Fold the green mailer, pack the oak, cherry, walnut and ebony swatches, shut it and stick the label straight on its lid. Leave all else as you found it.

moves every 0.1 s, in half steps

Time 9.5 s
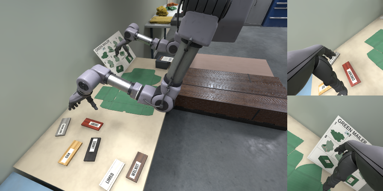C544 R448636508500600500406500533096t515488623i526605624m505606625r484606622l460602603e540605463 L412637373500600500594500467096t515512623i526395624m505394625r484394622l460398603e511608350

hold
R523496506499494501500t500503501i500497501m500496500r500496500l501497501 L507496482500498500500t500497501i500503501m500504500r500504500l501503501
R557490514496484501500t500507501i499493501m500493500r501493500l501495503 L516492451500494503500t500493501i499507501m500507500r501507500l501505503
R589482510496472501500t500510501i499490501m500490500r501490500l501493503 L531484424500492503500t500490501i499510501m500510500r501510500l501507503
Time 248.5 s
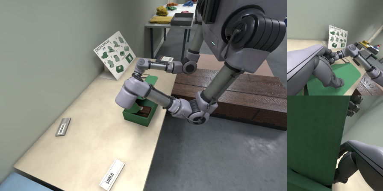C544 R463670419474589463457455422061t515509624i524585626m505585625r486585622l464586609e563633448 L484625396560551562574494433065t514493625i524414626m505414626r486413622l464413609e548631348

hold
hold
hold
R507506496499498501500 L511516514503500508500
R513512493497496500500 L525534523508500517500
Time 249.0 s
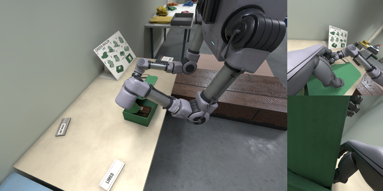C544 R463670419473589463458454422061t515509624i524585626m505585625r486585622l464586609e563633447 L484626397559552562574496433065t514493625i524414626m505414625r486413622l464413609e549632349

R517512494 L538540516511500525500
R516506496497498500500 L540536497514500531500
L540538483516500538500
R503502497t500499500 L541546479518500541500t500499499
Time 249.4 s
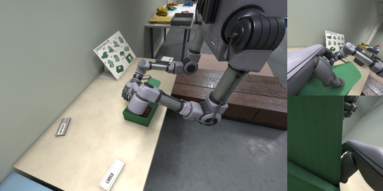C544 R465671418474588460460453422061t515509624i524585626m505585625r486585622l464586609e564633448 L492634398547558567573518434065t515494625i524414626m505414625r486413622l464413609e564635347

L538552482520500542500
L531550486518500541500t499499499
L516542493514498531500
L500532500508500517500
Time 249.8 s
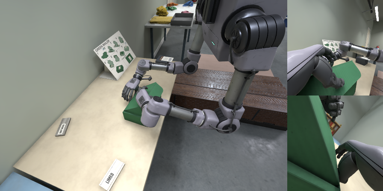C544 R466671417475588460460453422062t515508624i524585626m505585625r486585622l464586609e564633448 L497643395530560574564545438064t516493624i524414626m505414625r486413622l464413609e577635338

L489522506506500508500
Rt501500501 L484518507
L482518507499500499500t497499501
L479518510496500493500
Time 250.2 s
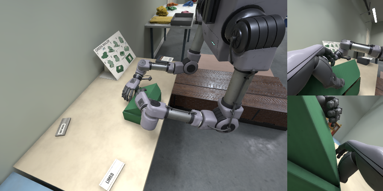C544 R466672418475588460459453421063t514507625i524585626m505585625r486585622l464586609e564633448 L495648396529559575562548439066t517494624i524414626m505414625r486413622l464413609e575635340

Rt501501500 L482522510494500486500
L487526504493500484500t496497500
L499528501496500493500t496495500
Rt501503500i500498500m500499500 L506526497501500504500
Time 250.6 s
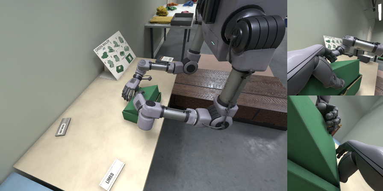C544 R465671418475588460460453421062t514508625i524585626m505585625r486585622l464586609e564633448 L492652397534559573566540437068t516496625i524414626m505414625r486413622l464413609e571635343

Rt501507500i500496500m500498500 L507518499t496494500
Rt501509500i500495500m500497500 Lt499495500i500501500m500501500r500503500
Rt501506500i500498500m500499500 Lt500490500i500504500m500503500r501506500
Rt501501500 L500502500t501484500i500507500m500504500r500502500l500502501
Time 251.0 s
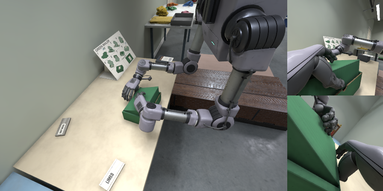C544 R465671418475588460460453421052t515515625i524581626m505583625r486585622l464586609e564633448 L493654397532559574565543437066t515495624i524415626m505415626r486414622l463412609e572635342

Rt500497500i500502500m500501500 L501504499500500500500t500486500i500505500
Rt500496500i500502500 L507508499504502507500t500489500m500503500
Ri500502500m500501500 L513514496507506516500t500494500i500499500m500501500r500501500l500501500
Rt501498500i500502500m500501500 L517512486506502520500t500497500i500498500
